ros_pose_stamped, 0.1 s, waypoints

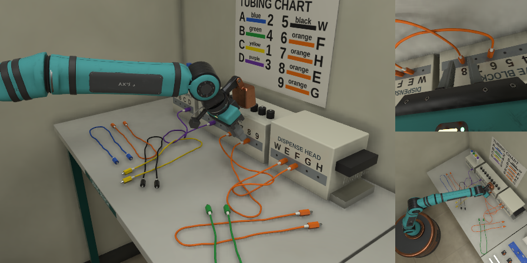R 920 -423 937, 54 -11 -84, 19 98 0, 27. Camera 196 -1045 1384, 61 68 -42, 73 -68 -3
pose: {position: {x: 0.9198, y: -0.4231, z: 0.9368}, orientation: {x: 0.093, y: 0.954, z: -0.030, w: 0.284}}
gripper: {position: 0.0274}

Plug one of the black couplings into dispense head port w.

pose: {position: {x: 0.8529, y: -0.4069, z: 0.9672}, orientation: {x: 0.260, y: 0.921, z: -0.080, w: 0.278}}
